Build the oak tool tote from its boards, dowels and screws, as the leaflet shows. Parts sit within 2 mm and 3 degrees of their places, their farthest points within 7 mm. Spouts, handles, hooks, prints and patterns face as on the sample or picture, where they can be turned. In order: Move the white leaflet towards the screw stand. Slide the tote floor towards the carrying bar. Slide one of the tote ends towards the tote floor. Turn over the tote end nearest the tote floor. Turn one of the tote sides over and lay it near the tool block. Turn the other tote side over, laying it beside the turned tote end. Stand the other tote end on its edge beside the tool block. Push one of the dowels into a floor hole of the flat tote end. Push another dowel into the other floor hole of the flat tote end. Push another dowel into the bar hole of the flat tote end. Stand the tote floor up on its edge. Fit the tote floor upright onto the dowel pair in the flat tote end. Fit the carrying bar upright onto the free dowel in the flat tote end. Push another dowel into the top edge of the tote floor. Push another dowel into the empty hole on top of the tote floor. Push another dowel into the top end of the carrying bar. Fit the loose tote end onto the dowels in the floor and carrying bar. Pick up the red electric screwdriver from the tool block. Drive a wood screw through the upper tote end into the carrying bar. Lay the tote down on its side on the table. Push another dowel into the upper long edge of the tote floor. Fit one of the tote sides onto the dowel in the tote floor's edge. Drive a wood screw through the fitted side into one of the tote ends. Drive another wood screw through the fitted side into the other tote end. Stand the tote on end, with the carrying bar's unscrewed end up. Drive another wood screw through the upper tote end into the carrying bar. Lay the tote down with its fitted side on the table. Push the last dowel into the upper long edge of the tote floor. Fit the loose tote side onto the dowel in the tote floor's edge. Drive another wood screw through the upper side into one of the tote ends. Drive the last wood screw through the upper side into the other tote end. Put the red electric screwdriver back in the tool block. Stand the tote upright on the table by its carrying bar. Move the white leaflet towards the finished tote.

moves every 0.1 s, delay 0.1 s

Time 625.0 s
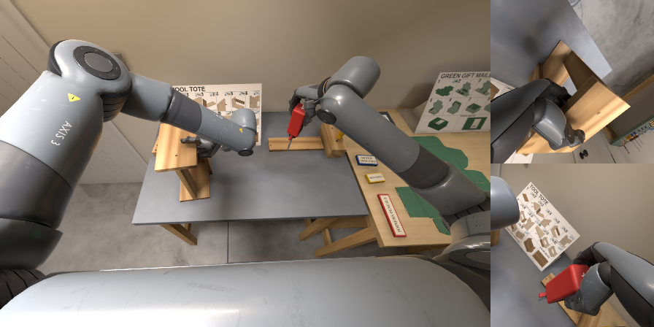C558 R541607359499600503468497595035t508520622i526571624m506572624r486543557e607588271 L449629345400500507500400500040t517481624i526425625m506425624r484415621e440545312 E498558

Lr500503500
Lr500503500
Rt508541485 Lr500503500
R509496500 L508499499r500503500
R524492501 L520499499r500503500
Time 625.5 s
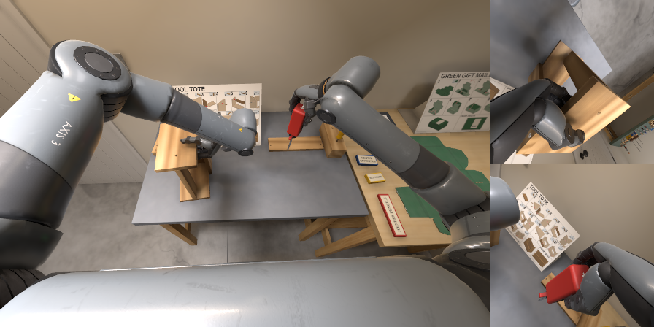C558 R541607359499600502468497595035t508520622i526571624m506572624r486543556e607588271 L450629345400500507500400500040t517481624i526425625m506425624r484419621e440546312 E498558

R539488503 L529491498
R548486504 L530478497
R546487504 L522465497r500501500
R536489503 L510455498r500502500e504463497
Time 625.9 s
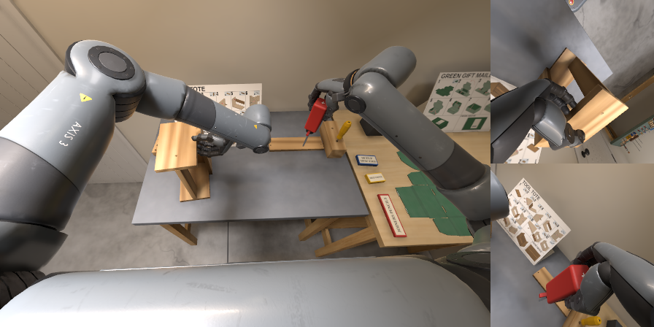C558 R558602361499600502468497595035t507520622i526571624m506572624r486543556e613584265 L461623344400501507499400500044t517481624i527420625m506422625r485421621e445545312 E498558

R521491500 L500450499i499508500r500503500e502455495
R507495499 L498452498i500502500r500503500e503456492
L498459498e502463491
L499469499e500475493
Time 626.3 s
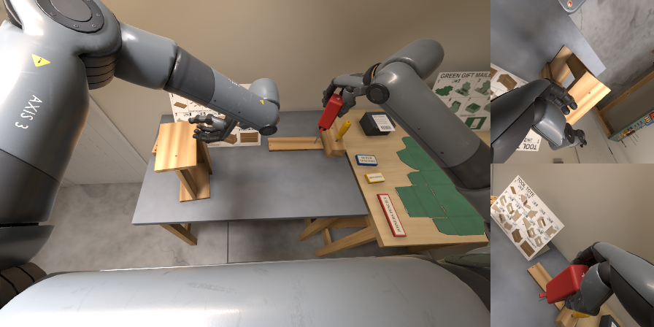C558 R566600361499600502468497595035t507520622i526571624m506572624r486543556e616581262 L462603344400500508500400499040t517481624i526425625m506425624r485424621e447529310 E498558

L500481500e498487496
hold
L500499500
R499498499
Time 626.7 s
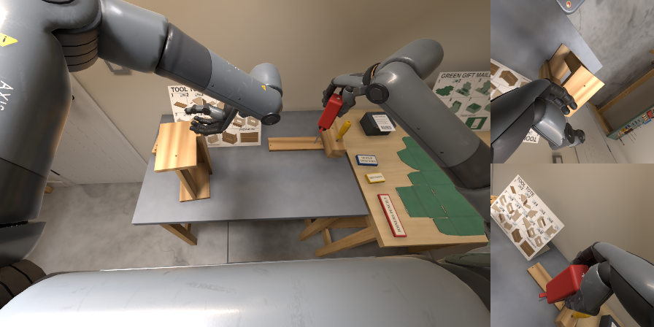C558 R566600361499600502468497595035t507520622i526571624m506572624r486543556e615581262 L462596344400500507500400499040t517481624i526425625m506425624r485424621e446521308 E498558

hold
hold
B500500501
B500500508
